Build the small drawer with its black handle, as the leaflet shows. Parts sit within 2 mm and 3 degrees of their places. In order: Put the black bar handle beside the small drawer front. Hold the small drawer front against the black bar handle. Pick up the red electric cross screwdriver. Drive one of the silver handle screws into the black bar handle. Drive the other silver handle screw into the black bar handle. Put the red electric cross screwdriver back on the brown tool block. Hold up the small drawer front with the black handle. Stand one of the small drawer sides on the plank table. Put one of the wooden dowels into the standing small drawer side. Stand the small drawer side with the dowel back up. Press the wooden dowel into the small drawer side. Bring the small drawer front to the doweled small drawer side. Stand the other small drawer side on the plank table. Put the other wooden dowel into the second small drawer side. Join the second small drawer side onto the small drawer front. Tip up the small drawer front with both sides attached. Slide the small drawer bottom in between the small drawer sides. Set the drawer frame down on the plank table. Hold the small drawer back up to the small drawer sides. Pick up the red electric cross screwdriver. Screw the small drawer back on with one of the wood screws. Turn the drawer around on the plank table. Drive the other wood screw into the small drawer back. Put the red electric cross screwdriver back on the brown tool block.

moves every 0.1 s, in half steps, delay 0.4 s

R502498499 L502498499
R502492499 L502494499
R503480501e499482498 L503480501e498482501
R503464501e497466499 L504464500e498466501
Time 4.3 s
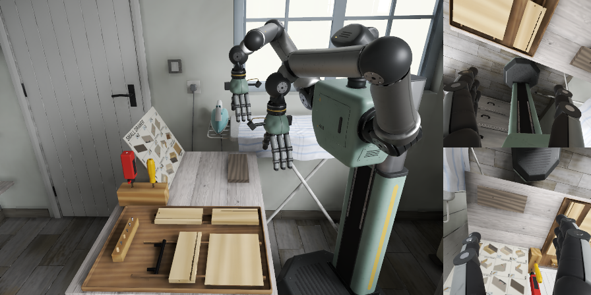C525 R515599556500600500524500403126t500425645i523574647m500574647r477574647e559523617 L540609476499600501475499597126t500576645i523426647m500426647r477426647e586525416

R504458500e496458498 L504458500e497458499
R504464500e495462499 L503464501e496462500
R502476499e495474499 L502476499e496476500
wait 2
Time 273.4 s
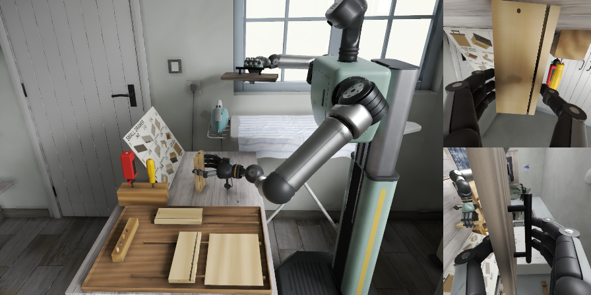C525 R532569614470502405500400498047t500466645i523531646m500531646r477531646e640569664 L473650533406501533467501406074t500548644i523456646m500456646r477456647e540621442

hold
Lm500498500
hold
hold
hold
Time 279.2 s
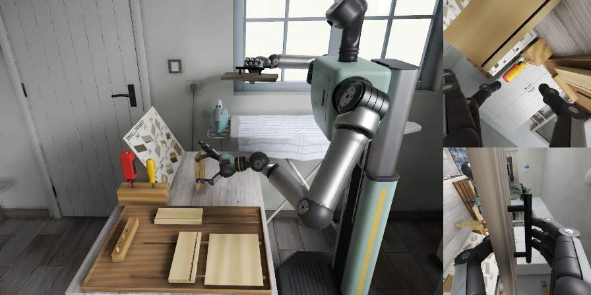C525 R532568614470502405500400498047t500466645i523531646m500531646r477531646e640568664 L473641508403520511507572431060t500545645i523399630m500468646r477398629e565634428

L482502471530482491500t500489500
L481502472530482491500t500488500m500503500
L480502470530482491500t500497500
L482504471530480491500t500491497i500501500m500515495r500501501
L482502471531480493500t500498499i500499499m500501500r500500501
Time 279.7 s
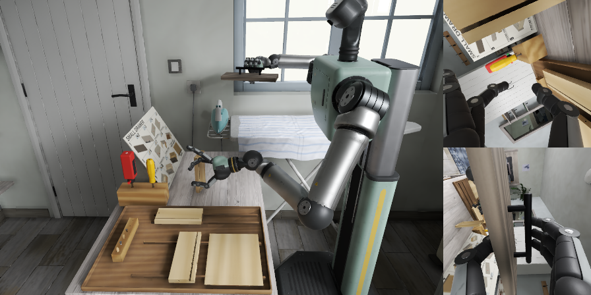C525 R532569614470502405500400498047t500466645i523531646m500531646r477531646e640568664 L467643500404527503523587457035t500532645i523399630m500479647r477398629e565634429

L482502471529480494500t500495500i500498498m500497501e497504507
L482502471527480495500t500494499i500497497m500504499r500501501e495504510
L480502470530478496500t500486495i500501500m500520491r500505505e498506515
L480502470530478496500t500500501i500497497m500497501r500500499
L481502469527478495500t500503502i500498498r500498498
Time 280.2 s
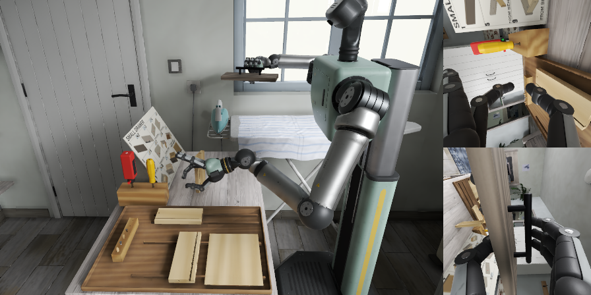C525 R532569614470502405500400498047t500466645i523531646m500531646r477531646e640568664 L462644492406535494535593489022t500524644i523401632m500484646r477397629e566636430

L482502471527478498500i500494495m500486505
L481502472527478498500t500502501r500498499
L481502472527476498500i500494495
L482502474525478499500i500497497
L490500483516486500500i500499499
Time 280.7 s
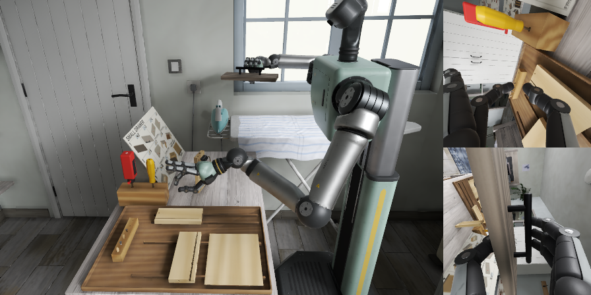C525 R532568614470502405500400498047t500466645i523531646m500531646r477531646e640568664 L456645484410541486537590522019t500520645i523403634m500483646r477398629e566638435

Li500499499
Li500498498
hold
hold
L492500486512490500500
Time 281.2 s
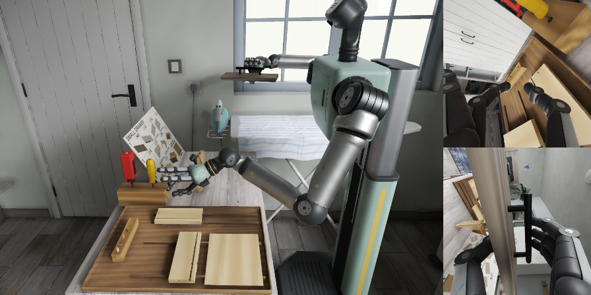C525 R532569614470502405500400498047t500466645i523531646m500531646r477531646e640568664 L452646479413545480533584543022t500521645i523399631m500481647r477397629e565639440

L482502474523480500500
L480502470528476500500
L482502471527474502500
L482502471525474503500e485498525
L480502470525474503500
L480502470525472503500
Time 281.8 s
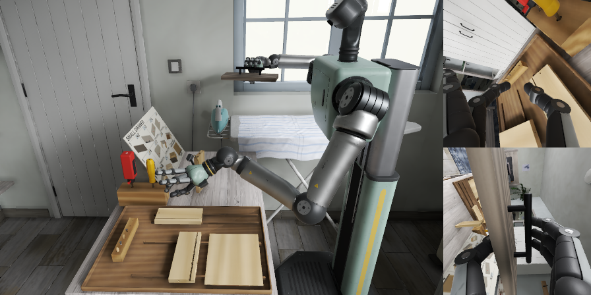C525 R532569614470502405500400498047t500466645i523531646m500531646r477531646e640568664 L449647476415548477529578555022t500521645i523399631m500481647r477397629e565640444

L481504472524472502500
L481502472523474503500
L481500469524474504500
L481502469525472506500
L480502470522472505500
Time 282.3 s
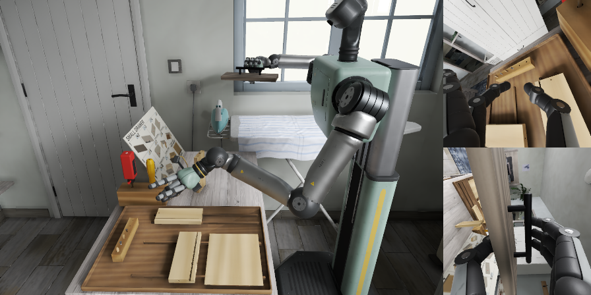C525 R532568614470502405500400498047t500466645i523531646m500531646r477531646e640568664 L444648468421552468510562578022t500521645i523399631m500481647r477397629e560640452

L480502470520472507500
L481502472520470507500
L482502471521470508500
L481500469521472508500e473482521
L480502467519472508500e469478519
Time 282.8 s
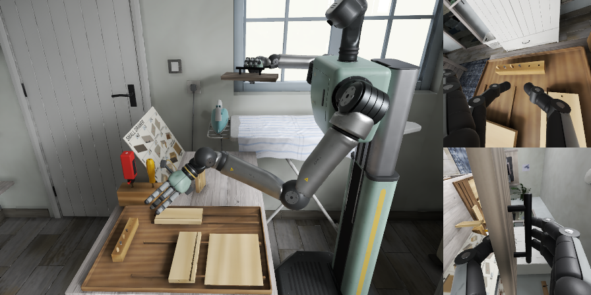C525 R532568614470502405500400498047t500466645i523531646m500531646r477531646e640568664 L438649460428557461485543589022t500521645i523399631m500481647r477397629e555638460

L480502470519470508500e469476523
L481502472520470509500
L481500472518470510500
L481502469516470511500
L481502469516470511500
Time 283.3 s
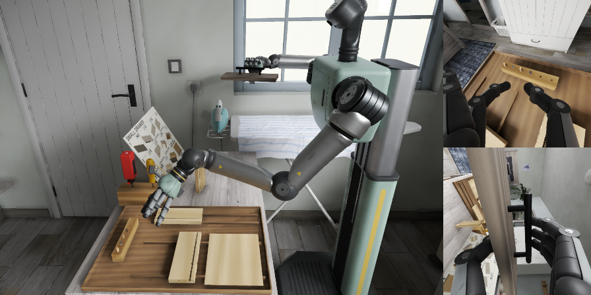C525 R532568614470502405500400498047t500466645i523531646m500531646r477531646e640568664 L432651452436561453458523588022t500521645i523399631m500481647r477397629e547632467

L480506470515474510500
L481510472510482505500
L481518472507490503500
L481522472504494502500
L481524472
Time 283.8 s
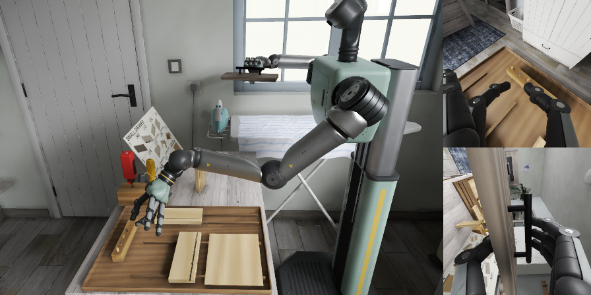C525 R532568614470502405500400498047t500466645i523531646m500531646r477531646e640569664 L426652444444563446433504574022t500521645i523399631m500481647r477397629e539624473

L480522475
L485520479
L489514486
L497506490
hold
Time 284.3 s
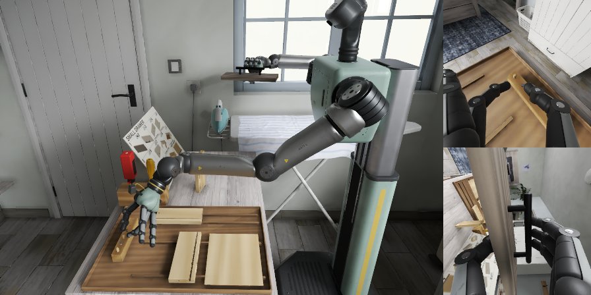C525 R532568614470502405500400498047t500466645i523531646m500531646r477531646e641569663 L420658437447565445427499569022t500521645i523399631m500481647r477397629e535619472

L503498498
hold
hold
hold
hold
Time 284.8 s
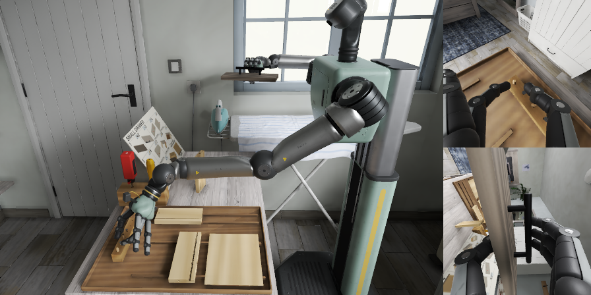C525 R532569614470502405500400498047t500466645i523531646m500531646r477531646e641569663 L418661435447565445428499569022t500521645i523399631m500481647r477397629e534618471

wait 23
L501504495
L499510491
L496516486
L495520484
L497520483
L495516484500498500500
L496510489
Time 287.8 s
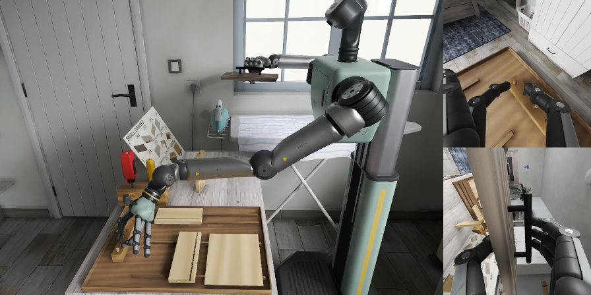C525 R532569614470502405500400498047t500466645i523531646m500531646r477531646e640569663 L417664433447565445428499569022t500521645i523399631m500481647r477397629e533617471

L498508492
L500508493
hold
hold
Lm500499501
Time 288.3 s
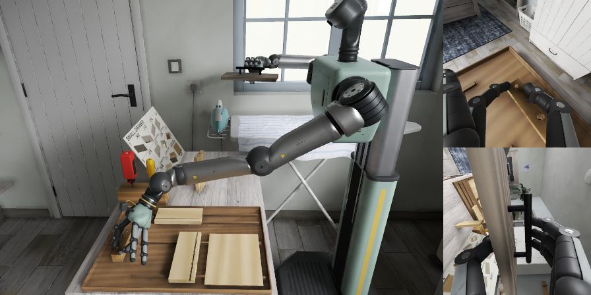C525 R532568614470502405500400498047t500466645i523531646m500531646r477531646e640569663 L416667431447564444427499568021t500521645i523399631m500482646r477397629e530613470

hold
Lt500501500
L504506495m500498501
L504510495
L504512495t500497500i500498498m500502500
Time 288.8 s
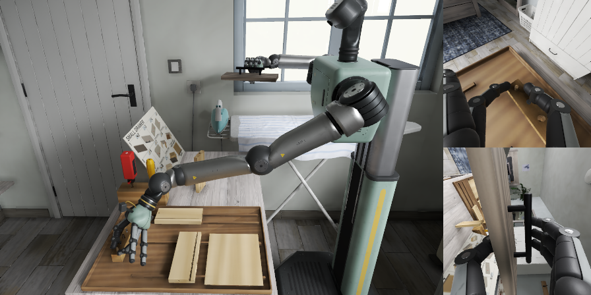C525 R532569614470502405500400498047t500466645i523531646m500531646r477531646e640569664 L415667431447564445427499568021t500521645i523399631m500481646r477397629e530612470

Lt500496500m500504500
Lt500496500
Lt500495500
Lt500495500m500504500
Lt500495500
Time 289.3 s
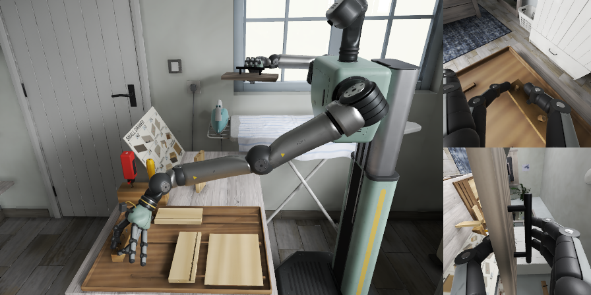C525 R533568614470502405500400498047t500466645i523531646m500531646r477531646e640568664 L415667430447564444427499568020t500520645i523400631m500482646r477397629e530612470

Lt500495500m500504500
Lt500495500m500504500
Lt500495500m500505500
Lt500494500m500499500
Lt500494500m500499500
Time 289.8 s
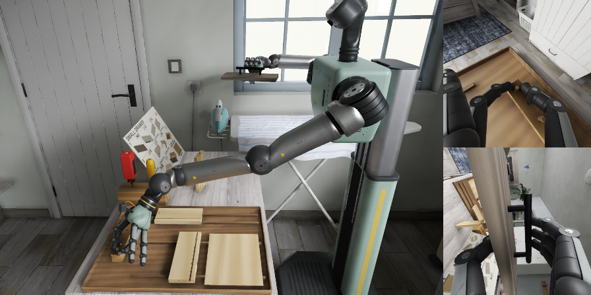C525 R532569614470502405500400498047t500466645i523531646m500531646r477531646e640569664 L415667430447564444427499568013t500515645i523400631m500484646r477397629e530612470

Lt500497499m500504499
Lt500495497i500500499m500510497r500503502
L509512495i500503503m500511497r500506505
Li500505504r500506505
Li500504503r500506505
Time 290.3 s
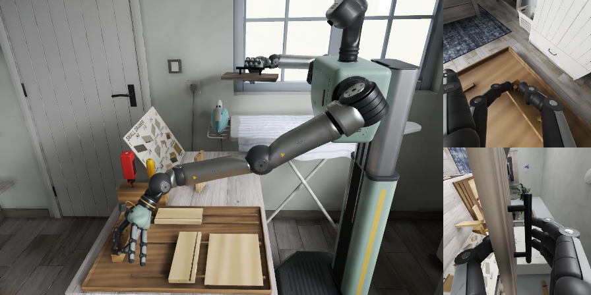C525 R532569614470502405500400498047t500466645i523531646m500531646r477531646e640569664 L415667431447564445427499569010t500511646i523400631m500483647r477397629e530612470

Li500504503r500506505
Li500504503r500507505
hold
hold
Lr500503502
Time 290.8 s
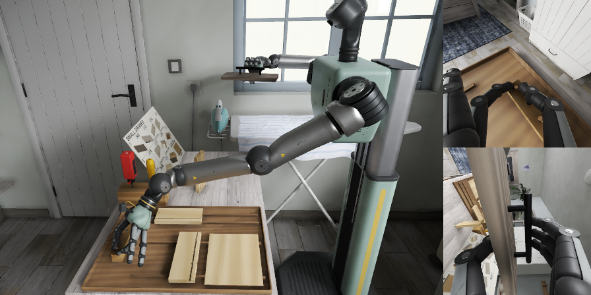C525 R532568614470502405500400498047t500466645i523531646m500531646r477531646e640569664 L415667430447564444427499568010t500512645i523406636m500485646r477405635e530613470

hold
hold
hold
hold
hold
hold
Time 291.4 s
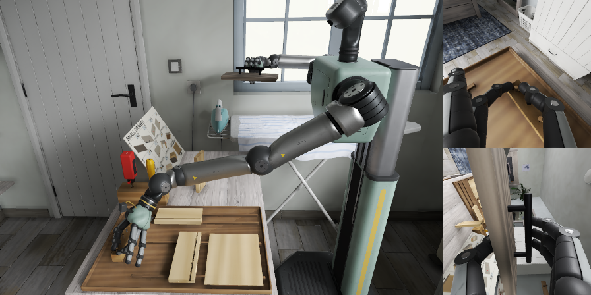C525 R532568614470502405500400498047t500466645i523531646m500531646r477531646e640569664 L415667430447564444427499568010t500512645i523409639m500485646r477412641e530613470

hold
hold
hold
hold
hold
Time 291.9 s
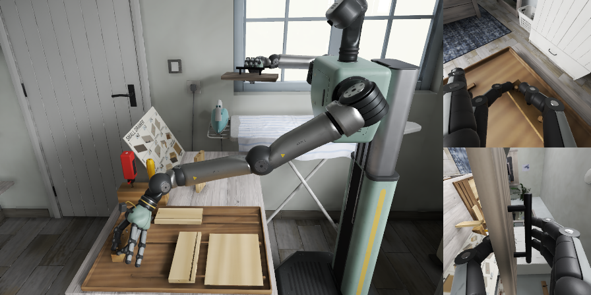C525 R532568614470502405500400498047t500466645i523531646m500531646r477531646e640569664 L415667430447564444427499568010t500512645i523409639m500485646r477413641e530613470

hold
hold
hold
hold
hold
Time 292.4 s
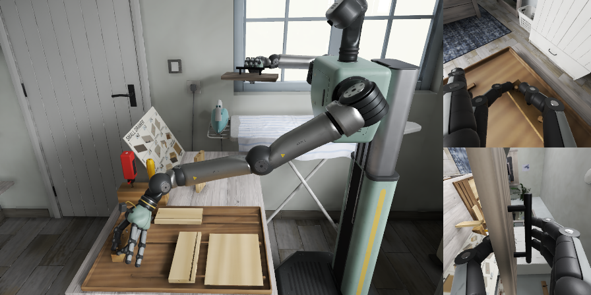C525 R532568614470502405500400498047t500466645i523531646m500531646r477531646e640569664 L415667430447564444427499568010t500512645i523409639m500485646r477413641e530613470

hold
hold
hold
hold
hold
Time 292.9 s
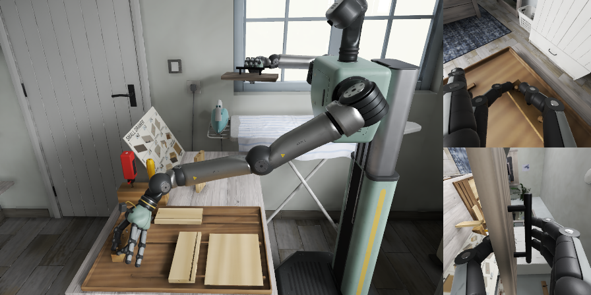C525 R532568614470502405500400498047t500466645i523531646m500531646r477531646e640569664 L415667430447564444427499568010t500512645i523409639m500485646r477413641e530613470

hold
hold
hold
hold
hold
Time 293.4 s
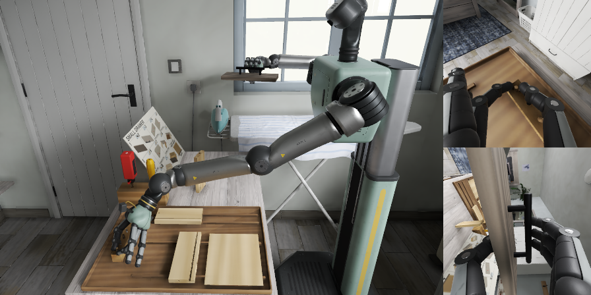C525 R532568614470502405500400498047t500466645i523531646m500531646r477531646e640569664 L415667430447564444427499568010t500512645i523409639m500485646r477413641e530613470

hold
hold
hold
hold
hold
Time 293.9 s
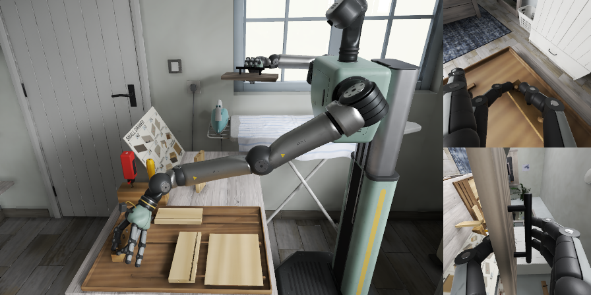C525 R532568614470502405500400498047t500466645i523531646m500531646r477531646e640569664 L415667430447564444427499568010t500512645i523409639m500485646r477413641e530613470

hold
hold
hold
hold
hold
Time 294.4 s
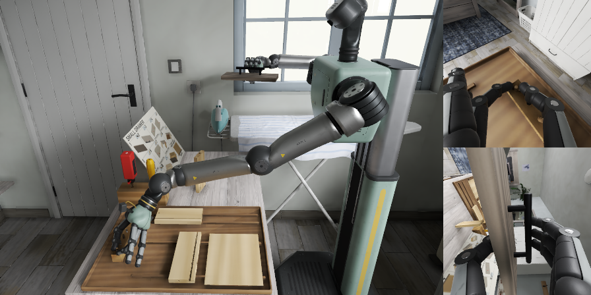C525 R532568614470502405500400498047t500466645i523531646m500531646r477531646e640569664 L415667430447564444427499568010t500512645i523409639m500485646r477413641e530613470

hold
hold
hold
hold
hold
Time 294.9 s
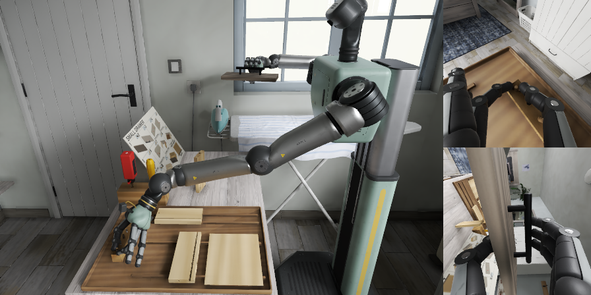C525 R532568614470502405500400498047t500466645i523531646m500531646r477531646e640569664 L415667430447564444427499568010t500512645i523409639m500485646r477413641e530613470

L505510497
L504506495
L506504494
L506502494
hold
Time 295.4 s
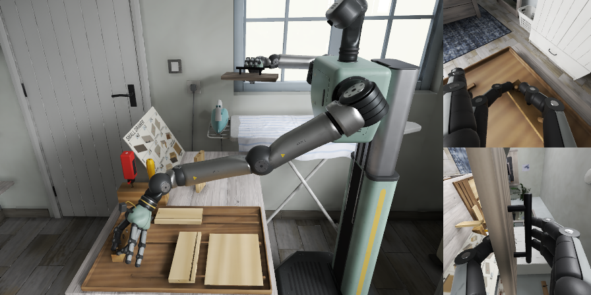C525 R532568614470502405500400498047t500466645i523531646m500531646r477531646e640569664 L415667430447564444427499568010t500512645i523409639m500485646r477413641e530612470

hold
L505500497
hold
hold
hold
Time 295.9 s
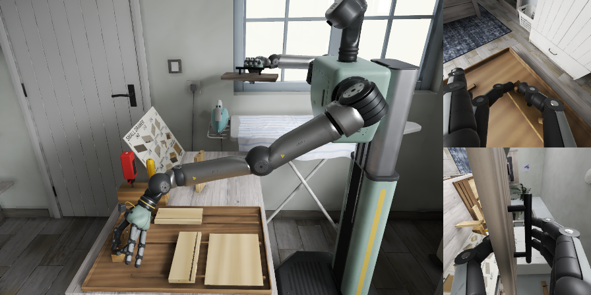C525 R532568614470502405500400498047t500466645i523531646m500531646r477531646e640569664 L415667430447564445427499568006t500512645i523409639m500487646r477413641e530613469

hold
hold
hold
Lt500497499i500499499m500504498r500499499
Lt500501499i500494496m500501499r500493495
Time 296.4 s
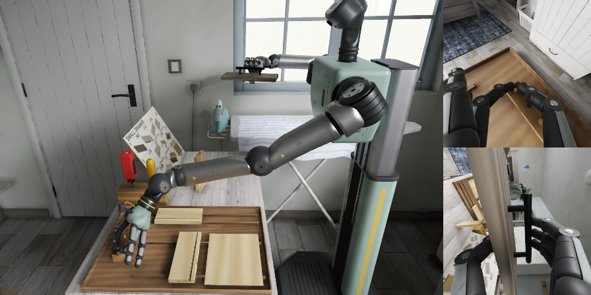C525 R532568614470502405500400498047t500466645i523531646m500531646r477531646e640569663 L415667430447565445427499568004t500510644i523409639m500488646r477413641e530613469

Lt500506500i500490492m500496500r500487490
Lt500508501m500495501r500486489
Lt500509501i500493494m500494501
Lt500508501m500495501
Lt500507501m500496501
Lm500499501
L503500501m500501500
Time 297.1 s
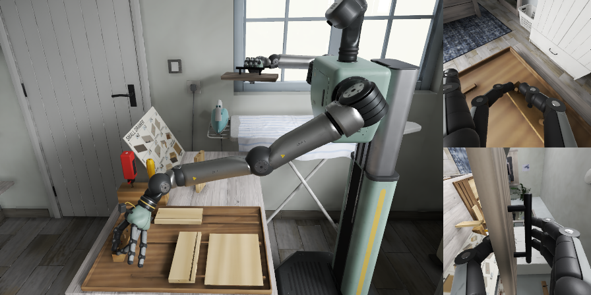C525 R532568614470502405500400498047t500466645i523531646m500531646r477531646e640569663 L415667429447565445427499568011t500514644i523400632m500486646r477400631e530613469

L505500501t500499500m500504499r500501501
L507500503t500494499i500505504m500509497r500505504
L507500503i500506505r500506505
Lt500494499i500506505r500506505
Lt500497499i500506505m500504499r500506505
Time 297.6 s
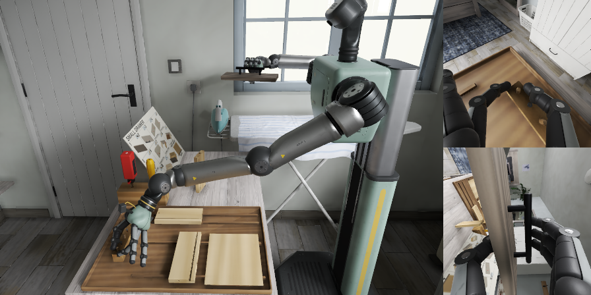C525 R532568614470502405500400498047t500466645i523531646m500531646r477531646e640569664 L415667430447565445427499568021t500521645i523398630m500482647r477397629e530613470

L504502500i500506505m500502499r500506505
Lt500501500i500504503m500501500r500505504
Li500499499m500499500r500501501
Li500496496r500497497
Li500493494r500495496
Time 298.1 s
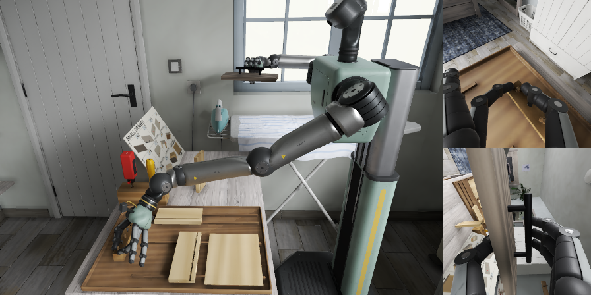C525 R532568614470502405500400498047t500466645i523531646m500531646r477531646e640569664 L416667430447564445427499568011t500516644i523405636m500487646r477405636e531614470

Lt500502501
Li500493494m500498501
Li500493494m500499501
Lr500498499
Lm500499500r500498498
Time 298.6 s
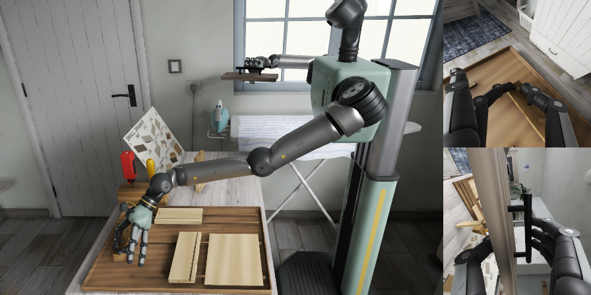C525 R532568614470502405500400498047t500466645i523531646m500531646r477531646e640569664 L416667430447564445427499568012t500516644i523408638m500486645r477405635e531614470

Li500494495r500498498
Lt500500501r500498498
hold
Lr500495496
Lt500501500
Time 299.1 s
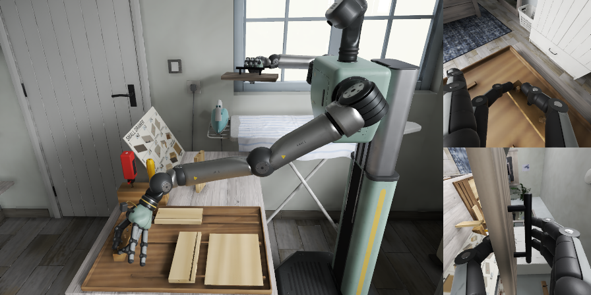C525 R532568614470502405500400498047t500466645i523531646m500531646r477531646e640569664 L416667431447564445427499568013t500516644i523405636m500486646r477403634e531614470

hold
Li500497497
Ri500480494
hold
hold
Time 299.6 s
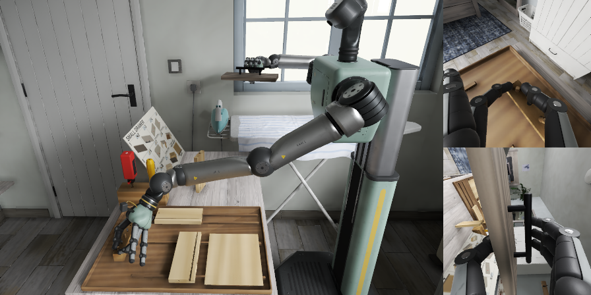C525 R532569614470502405500400498047t500466645i523531646m500531646r477531646e640569664 L416667431447564445427499568013t500516645i523402634m500485646r477400632e531614470

hold
Ri500480495
hold
hold
L506500499
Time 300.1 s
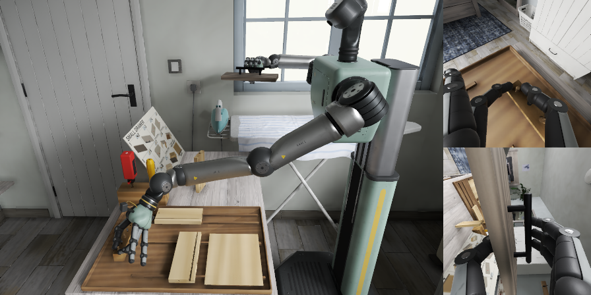C525 R532568614470502405500400498047t500466645i523531646m500531646r477531646e640569664 L416667431447564445427499568013t500516644i523404634m500485646r477399631e531614470

L507500500
hold
L505500501
L505500501
hold
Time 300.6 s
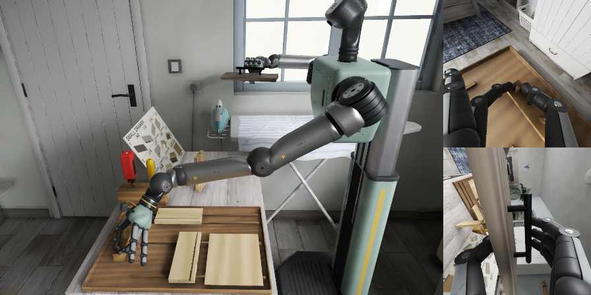C525 R532569614470502405500400498047t500466645i523531646m500531646r477531646e640569664 L416667431447564445427499568013t500516644i523404634m500485646r477399631e531615470

L504500500
hold
hold
hold
hold
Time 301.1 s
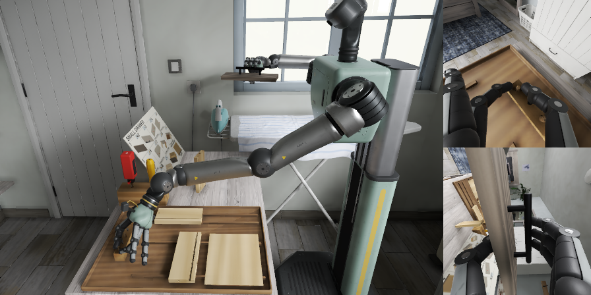C525 R532568614470502405500400498047t500466645i523531646m500531646r477531646e640569664 L417667431447564445427499568013t500516644i523404634m500485646r477399631e532615470

hold
hold
hold
hold
hold
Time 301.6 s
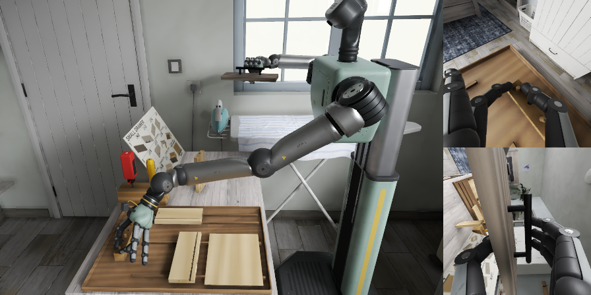C525 R532568614470502405500400498047t500466645i523531646m500531646r477531646e640569664 L417667431447564445427499568013t500516644i523404634m500485646r477399631e532615470

hold
hold
hold
hold
hold
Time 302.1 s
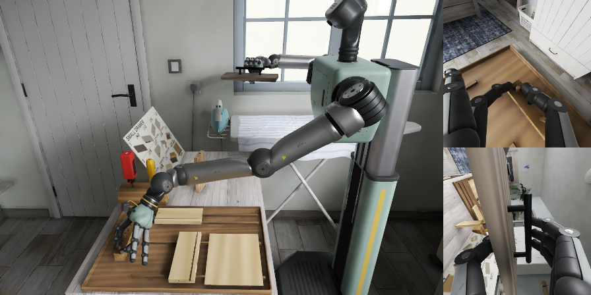C525 R532568614470502405500400498047t500466645i523531646m500531646r477531646e640569664 L417667431447564445427499568013t500516644i523404634m500485646r477399631e532615470

hold
hold
hold
hold
hold
